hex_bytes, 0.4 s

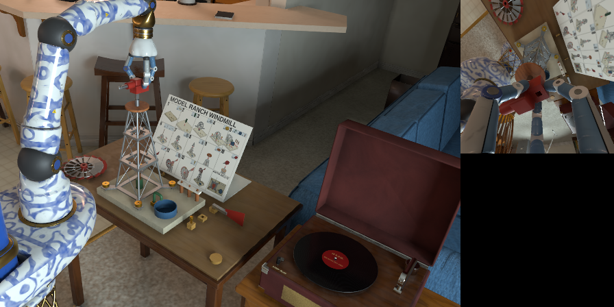R -247 563 1382, -2 99 -12, 100 1 -9, 30, tips 0 -24 147, 19 10 146, -20 11 146. Base. Camera 1009, 4 51 86, 100 -8 0

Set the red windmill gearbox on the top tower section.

7E980181582689A7FAE53800800800800800800800800800800800800
